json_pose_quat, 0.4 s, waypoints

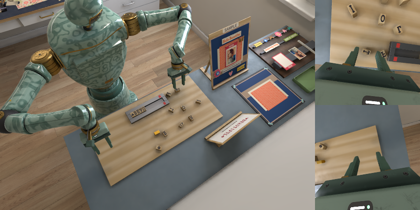R 588 -239 133, 44 -6 -90, -14 -99 -1, 50. L 510 295 82, 37 -7 -93, -20 -98 0, 50. Base. Camera 870 -184 913, -35 31 -88, 62 79 3
{"right": {"position": [0.588, -0.239, 0.133], "rotation": [0.014, 0.971, -0.069, 0.228], "gripper": 0.050}, "left": {"position": [0.510, 0.295, 0.082], "rotation": [0.019, 0.977, -0.097, 0.191], "gripper": 0.050}, "base": [0.000, 0.000, 0.000]}

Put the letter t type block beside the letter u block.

{"left": {"position": [0.510, 0.295, 0.068], "rotation": [0.031, 0.970, -0.151, 0.189]}}
